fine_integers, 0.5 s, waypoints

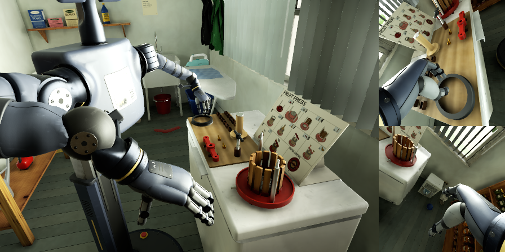R 430 -310 326, 0 0 -100, 87 50 0, 96, tips 15 -12 123, 21 106 124, 4 106 125, -13 107 122, -28 104 102. L 168 653 84, 3 -2 -100, -87 49 -4, 24, tips 15 -27 124, 23 -67 126, 6 -66 125, -10 -40 66, -21 -39 59. Base. Camera 579 -576 667, -33 82 -46, 93 35 -5
43001,-31050,32612,-15755,-27146,43,9600,1494,-1205,12306,2111,10565,12424,394,10633,12532,-1255,10669,12163,-2816,10436,10223,16787,65278,8368,-15736,27002,-574,2400,1508,-2726,12443,2334,-6667,12556,587,-6585,12542,-995,-4013,6589,-2135,-3873,5946,0,0,0

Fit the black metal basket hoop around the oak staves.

43014,-31080,32561,-15753,-27141,44,9600,1492,-1200,12307,2112,10562,12425,393,10631,12533,-1256,10666,12164,-2816,10434,10224,15752,66609,5765,-15960,26817,-428,2393,1525,-2734,12445,2332,-6672,12554,584,-6590,12539,-999,-4044,6522,-2111,-3861,5943,0,1,1
